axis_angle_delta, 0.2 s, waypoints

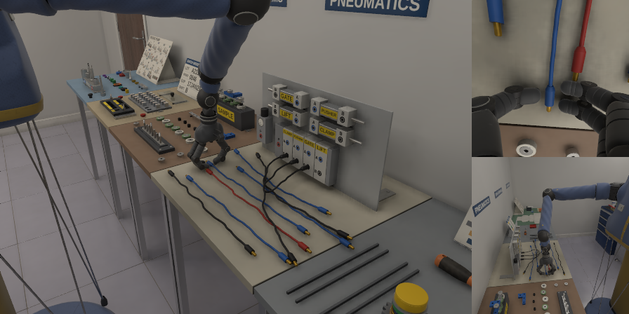R 674 -121 4, 0 5 -100, -100 3 0, 26, tips 0 -25 158, 15 24 160, -15 24 160. Base. Camera 41 -1212 639, 51 74 -43, 82 -58 -3

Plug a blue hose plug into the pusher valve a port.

position: -0.1 -1.4 -0.1; rotation: 0.63 -0.71 0.31 0.1; gripper: 2.7; thumb: 0.0 -0.1 0.0; index: 0.0 0.1 0.0; middle: 0.0 0.1 0.0
base: 0.0 0.0 0.0
